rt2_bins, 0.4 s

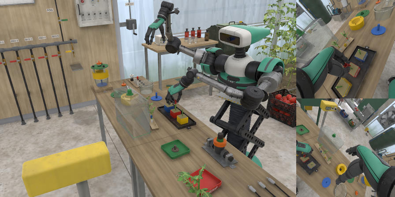R 464 -332 444, 0 0 -100, 100 0 0, 96, tips 15 -12 123, 21 106 124, 4 106 125, -13 107 122, -28 104 102. L 499 -141 113, -15 -10 -98, -64 77 2, 6, tips 14 -33 124, 22 -54 125, 4 -54 125, -12 -78 122, -28 -80 109. Base. Camera 1436 803 743, -56 -72 -42, -78 63 -5

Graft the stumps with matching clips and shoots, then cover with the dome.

0 128 128 128 128 128 128 0 128 128 128 128 128 128 128 128 128 128 128 128 128 128 128 128 128 124 128 128 128 255 128 128 128 128 128 128 128 128 128 128 128 128 128 128 128 128 128 128
